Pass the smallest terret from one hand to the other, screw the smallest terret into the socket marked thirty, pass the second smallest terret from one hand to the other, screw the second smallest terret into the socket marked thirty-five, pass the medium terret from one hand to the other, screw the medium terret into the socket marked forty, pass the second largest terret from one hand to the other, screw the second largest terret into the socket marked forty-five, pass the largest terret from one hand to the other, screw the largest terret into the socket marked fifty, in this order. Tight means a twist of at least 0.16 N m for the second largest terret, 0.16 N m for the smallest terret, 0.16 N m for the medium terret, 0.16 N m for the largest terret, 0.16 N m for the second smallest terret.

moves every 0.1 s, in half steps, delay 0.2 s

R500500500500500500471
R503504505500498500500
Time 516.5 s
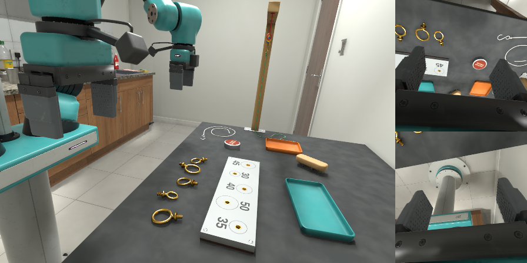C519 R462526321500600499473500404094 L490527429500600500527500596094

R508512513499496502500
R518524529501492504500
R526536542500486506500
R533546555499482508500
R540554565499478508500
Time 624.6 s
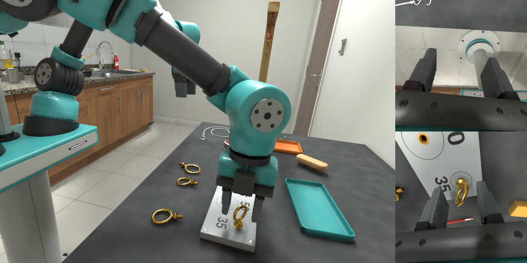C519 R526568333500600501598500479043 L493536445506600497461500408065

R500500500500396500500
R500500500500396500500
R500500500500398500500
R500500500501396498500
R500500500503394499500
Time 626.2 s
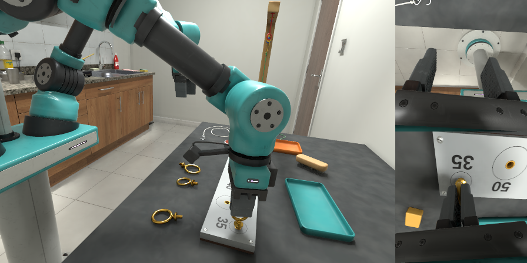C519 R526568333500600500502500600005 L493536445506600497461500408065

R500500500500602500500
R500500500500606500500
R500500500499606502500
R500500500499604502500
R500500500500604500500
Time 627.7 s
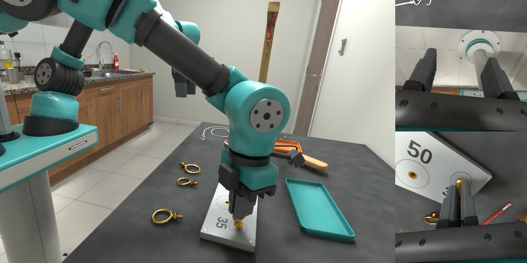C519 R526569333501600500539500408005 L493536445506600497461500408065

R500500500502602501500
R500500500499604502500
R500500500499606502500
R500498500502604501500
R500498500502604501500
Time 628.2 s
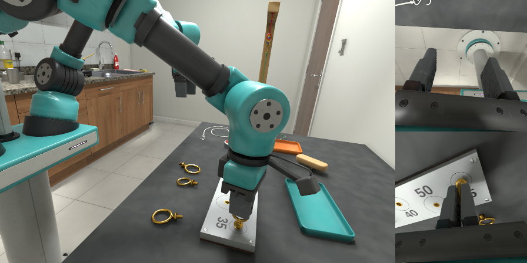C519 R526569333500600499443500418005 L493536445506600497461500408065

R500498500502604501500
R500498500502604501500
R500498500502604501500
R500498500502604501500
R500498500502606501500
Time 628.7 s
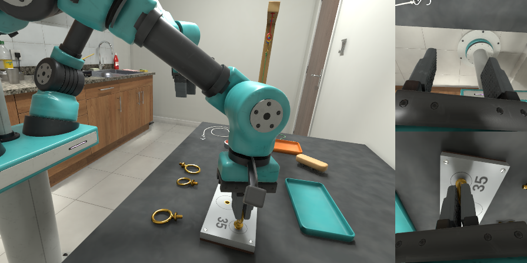C519 R526569333500600499400500503005 L493536445506600497461500408065

R500498500500606500500
R500498500500604500523
R500498500500578500500
R500498500500542500500
R500500500500514500500
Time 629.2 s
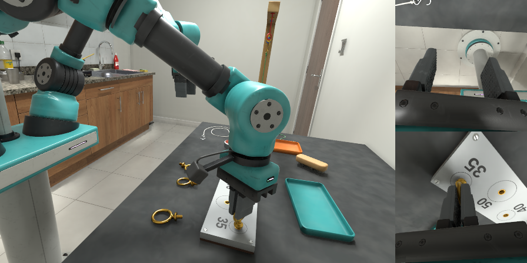C519 R526569333500600500448500585009 L493536445506600497461500408065

hold
hold
R500502500500454500515
R500502500500410500500
R500500500500396500500
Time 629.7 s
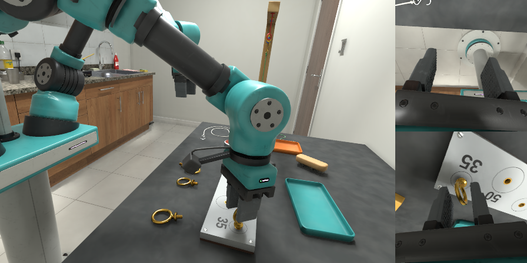C519 R526568333500600500465500594028 L493536445506600497461500408065

R500500500500396500500
R500500500500396500500
R500500500500394500500
R500500500502394501500
R500500500502396501500
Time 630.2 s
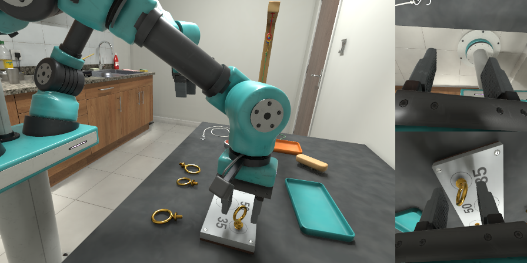C519 R526568333500600500404500529043 L493536445506600497461500408065

R500500500501396498500
R500500500501394498500
R500500500500394500500
R500500500500394500500
R500500500500396500500
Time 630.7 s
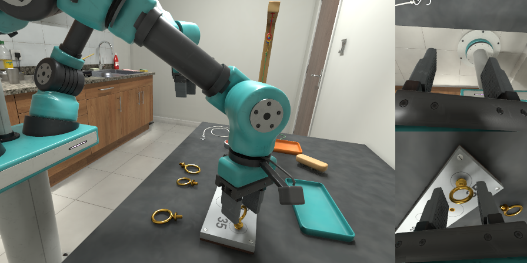C519 R526568333501600500424501435043 L493536445506600497461500408065

R500500500500396500500
R500500500500396500500
R500500500501396498500
R500500500501396498500
R500500500500396500500
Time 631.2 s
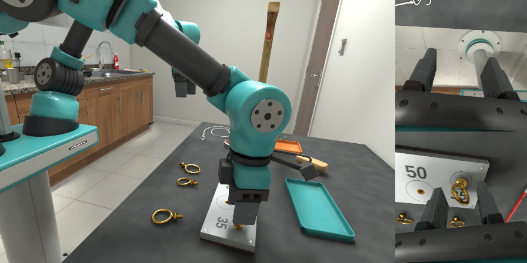C519 R526568333500600500514500401043 L493536445506600497461500408065

R500500500500396500500
R500500500501394498500
R500500500501396498500
R500500500498396499500
R500500500498396499500
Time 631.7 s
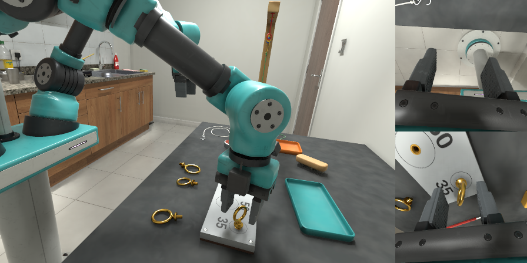C519 R526568333500600500591500458043 L493536445506600497461500408065

R500500500500394500500
R500500500500396500500
R500500500500398500500
R500500500501394498500
R500500500501396498500
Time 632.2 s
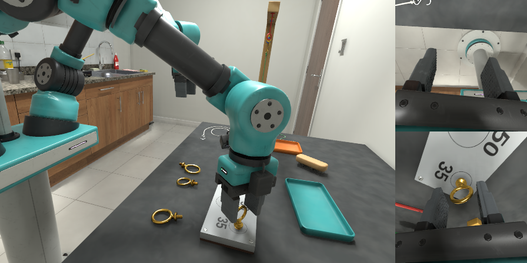C519 R526569333500600500585500553043 L493536445506600497461500408065

R500500500500396500460
R500500500500422500460
R500502500500462500462
R500502500500488500500
hold
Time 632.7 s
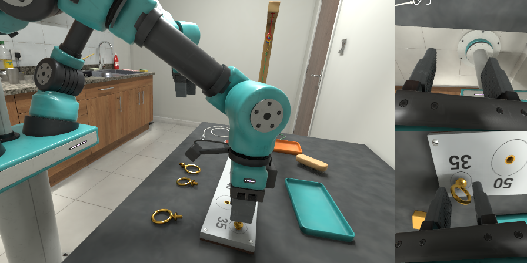C519 R526569333500600500508500600029 L493536445506600497461500408065

R500502500500500500500
R500500500
hold
R500500500500528500500
R500500500500570500500
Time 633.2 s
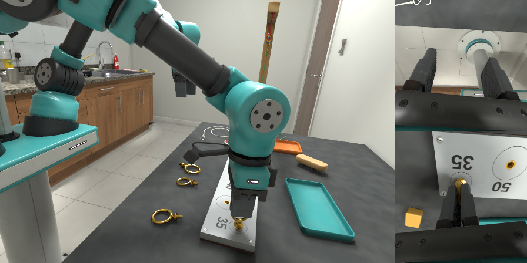C519 R526569333500600500503500600005 L493536445506600497461500408065

R500500500500596500500
R500500500500604500500
R500500500499606502500
R500500500501604503500
R500500500502604501500
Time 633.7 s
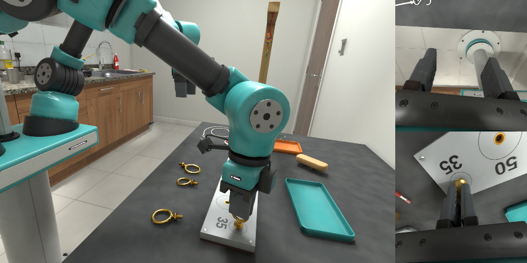C519 R526569333501600500563500578005 L493536445506600497461500408065

R500500500500604500500
R500500500502606501500
R500500500502604501500
R500500500500604500500
R500500500502604501500
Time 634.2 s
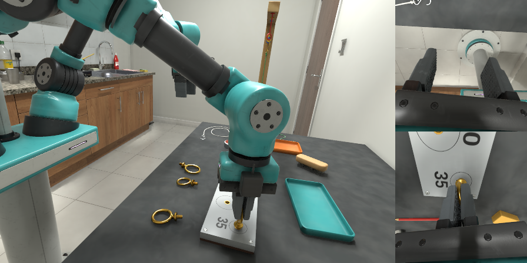C519 R526569333500600500600500490005 L493536445506600497461500408065

R500500500502606501500
R500500500500604500500
R500500500500604500500
R500500500500602500500
R500500500500606500500
